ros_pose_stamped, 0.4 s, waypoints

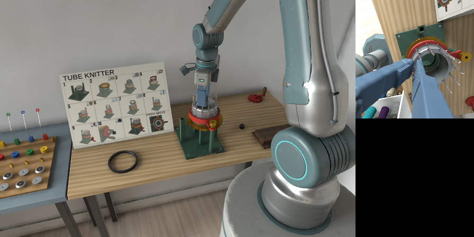R 421 208 206, 0 3 -100, 97 -24 -1, 4. Base. Camera -370 258 727, 80 4 -60, 4 -100 -3
pose: {position: {x: 0.4212, y: 0.2082, z: 0.2061}, orientation: {x: -0.787, y: -0.617, z: -0.010, w: 0.012}}
gripper: {position: 0.0040}
base: {forward: 0.0000, left: 0.0000, turn_left: 0.000}

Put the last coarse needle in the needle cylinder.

pose: {position: {x: 0.4211, y: 0.2083, z: 0.1891}, orientation: {x: -0.784, y: -0.620, z: -0.007, w: 0.008}}
gripper: {position: 0.0000}
